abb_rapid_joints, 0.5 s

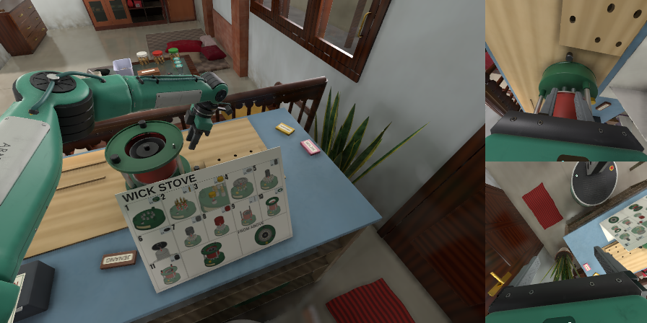R joints 164 71 -126 110 -57 116 -140, 390 -427 543, 0 0 -100, 0 100 0, 110. L joints 93 13 -113 60 92 -97 156, 703 177 165, -15 43 -89, -94 -34 -1, 35. Torso joints 687. Base. Head 0 47. Camera 135 -2 677, 68 0 -73, 0 -100 0
T_ROB_R: MoveAbsJ [164.2,71.0,-125.9,110.4,-56.8,115.5,-140.3], vmax, fine, tool0;
T_ROB_R: g_MoveTo 110.0;
T_ROB_L: MoveAbsJ [93.2,13.1,-113.2,60.4,92.3,-96.6,155.9], vmax, fine, tool0;
T_ROB_L: g_MoveTo 34.9;
Set_torso [686.6];
Set_base [0.0,0.0,0.0];
Set_head [0.0,46.9];

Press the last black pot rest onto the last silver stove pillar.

T_ROB_R: MoveAbsJ [164.2,71.1,-125.9,110.5,-56.8,115.5,-140.3], vmax, fine, tool0;
T_ROB_L: MoveAbsJ [87.0,10.6,-116.2,55.5,90.6,-90.5,155.5], vmax, fine, tool0;
Set_head [-0.1,46.9];
